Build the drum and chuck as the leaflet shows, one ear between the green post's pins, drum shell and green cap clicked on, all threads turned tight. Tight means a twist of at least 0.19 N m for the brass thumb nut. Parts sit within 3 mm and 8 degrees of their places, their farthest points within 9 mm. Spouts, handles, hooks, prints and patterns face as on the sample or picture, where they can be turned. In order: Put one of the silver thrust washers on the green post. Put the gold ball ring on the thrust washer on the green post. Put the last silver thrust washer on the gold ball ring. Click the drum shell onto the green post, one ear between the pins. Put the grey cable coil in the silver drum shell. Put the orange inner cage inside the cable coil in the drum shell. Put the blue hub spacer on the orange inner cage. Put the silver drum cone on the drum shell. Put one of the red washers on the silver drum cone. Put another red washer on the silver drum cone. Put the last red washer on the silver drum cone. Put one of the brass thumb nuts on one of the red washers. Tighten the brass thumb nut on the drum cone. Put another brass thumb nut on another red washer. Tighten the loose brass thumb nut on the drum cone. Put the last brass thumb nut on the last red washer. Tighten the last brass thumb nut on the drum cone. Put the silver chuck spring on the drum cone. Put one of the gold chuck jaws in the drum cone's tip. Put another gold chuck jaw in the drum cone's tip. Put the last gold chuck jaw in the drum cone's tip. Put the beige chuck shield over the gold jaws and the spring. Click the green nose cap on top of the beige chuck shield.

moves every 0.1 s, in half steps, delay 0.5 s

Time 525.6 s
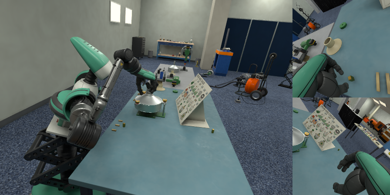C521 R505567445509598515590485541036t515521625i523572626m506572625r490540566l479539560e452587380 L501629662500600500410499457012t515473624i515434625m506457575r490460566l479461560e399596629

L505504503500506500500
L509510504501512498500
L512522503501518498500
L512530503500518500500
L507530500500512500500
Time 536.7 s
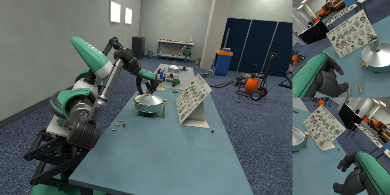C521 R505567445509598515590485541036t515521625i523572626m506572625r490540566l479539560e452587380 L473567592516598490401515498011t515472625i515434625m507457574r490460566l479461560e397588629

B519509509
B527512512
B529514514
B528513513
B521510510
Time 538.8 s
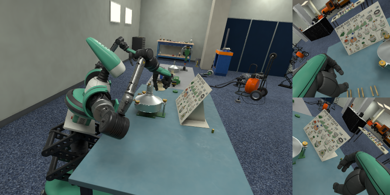C521 R525567466508598516587485546036t515521625i523572626m506572625r490540566l479539560e476587398 L484567611516598491401515492011t515472625i515434625m507457574r490460566l479461560e405588642

B510504504
B510504505
B510505505
B510505505
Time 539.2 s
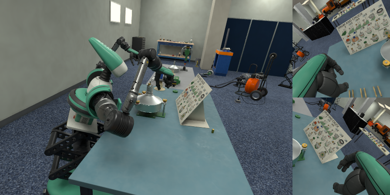C521 R529567470508598516587485547036t515521625i523572626m506572625r490540566l479539560e480587401 L486567614516598491402515491011t515472625i515434625m507457574r490460566l479461560e406588645

B509505504
B509504504
B510504504
B510504505
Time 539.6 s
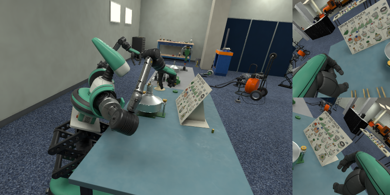C521 R533567474508598516586485548036t515521625i523572626m506572625r490540566l479539560e485587405 L488567618516598491402515489011t515472625i515434625m507457574r490460566l479461560e408588648

B509504505
B508504504
B508504503
B507503503
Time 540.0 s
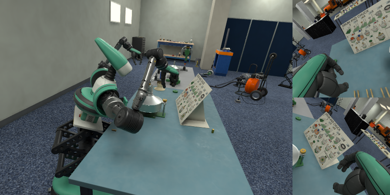C521 R537567479508598516586485550036t515521625i523572626m506572625r490540566l479539560e490587409 L490567623516598491402515488011t515472625i515434625m507457574r490460566l479461560e410588651

B507503503
B506503503
B506503503
B505502503
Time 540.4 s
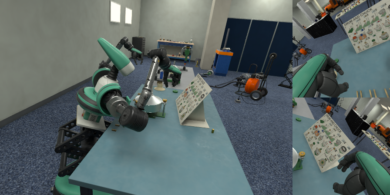C521 R541567484508598516585485551036t515521625i523572626m506572625r490540566l479539560e495587413 L492567626516598492402515487011t515472625i515434625m507457574r490460566l479461560e411588654

B504502502
B503501501
B502501501
hold
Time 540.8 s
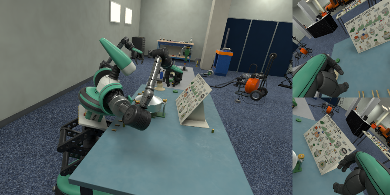C521 R543567487507598516584485551036t515521625i523572626m506572625r490540566l479539560e498587416 L493567629516598492402515486011t515472625i515434625m507457574r490460566l479461560e412588656

hold
hold
hold
hold
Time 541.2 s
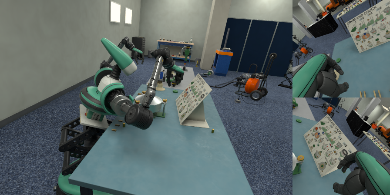C521 R545567489507598516584485552036t515521625i523572626m506572625r490540566l479539560e500587418 L494567631516598492402515485011t515472625i515434625m507457574r490460566l479461560e413588657

hold
hold
hold
hold
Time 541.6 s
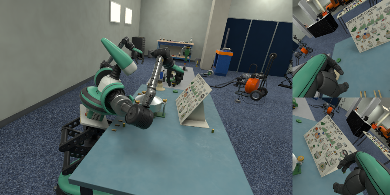C521 R545567490507598516584485552036t515521625i523572626m506572625r490540566l479539560e500587418 L494567631516598492402515485011t515472625i515434625m507457574r490460566l479461560e413588658

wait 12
Rt500497501i500504501m500497498
Rt500488502i498515502m499484488
Rt500476500i496526500m499475472
Rt500472498i493527497m500476457
Rt501478497i494519496m501488463
Ri496509497
hold
Rm500500498
hold
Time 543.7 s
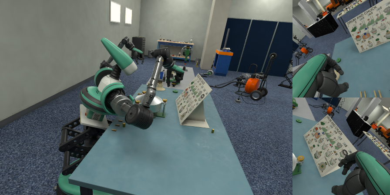C521 R545567490507598516584485552043t514514626i522582628m506561618r490540566l479539560e500587418 L494567631516598492402515485011t515472625i515434625m507457574r490460566l479461560e413588658

R506500499t499504501i499489502
R517502499t499509501i499484502
R537506498498498499500t500512501i500483501
R563510499497494498500t500513500i500488500
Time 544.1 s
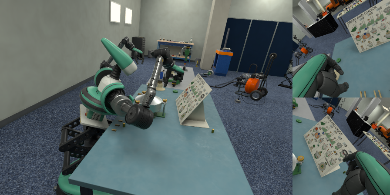C521 R545567490507598516584485552072t516488623i516606624m506544575r490540566l479539560e500587418 L494567631516598492402515485011t515472625i515434625m507457574r490460566l479461560e413588658

R583512498498488496500t500512500i500489500
R596514497496484495500t500512500i500488500
R600516495493480493500t500513500i500488500
R602516496493478493500t500511500i500488500
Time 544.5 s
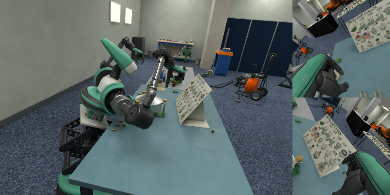C521 R547567490507598516584485552063t515492624i515596625m506544575r490540566l479539560e501587418 L494567631516598492402515485011t515472625i515434625m507457574r490460566l479461560e413588658

R600516498493480493500t500510500i500495500
R600516498493480493500t500509500i500495500e539482536
R602516499491480492500t500509500i500496500e541480542
R600514498491480492500t500505499i501489498m500500499r500500499l500500499e548482551
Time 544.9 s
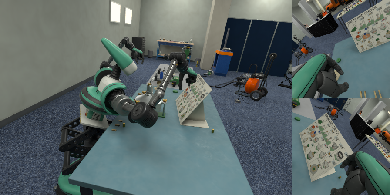C521 R566570489508599514578485561037t515509624i515578625m506544575r490540566l479539560e505586421 L494567631516598492402515485011t515472625i515434625m507457574r490460566l479461560e413588658

R600522498493478493500t500499500i500498500r499500500l500499500e549482560
R598530498493478493500t500501500i500499500
R590546498490480493500t501514497i501489497m500500499r500501499l500500499
R578560499490480493500t500501500i499501500m500500501r500501500l500501500
